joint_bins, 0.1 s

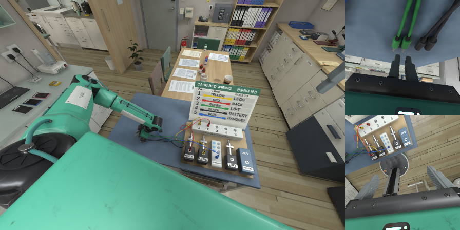R joints 146 51 -113 114 -51 97 -122, 437 -245 588, 0 0 -100, 0 -100 0, 110. L joints 71 49 -122 107 60 -97 3, 376 412 35, -25 67 -70, -94 -34 0, 13. Torso joints 831. Base. Head 24 52. Camera 123 32 745, 56 25 -79, 41 -91 0

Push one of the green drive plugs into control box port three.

128 128 128 128 128 128 128 255 127 127 128 126 127 129 128 29 128 128 128 128 128 128
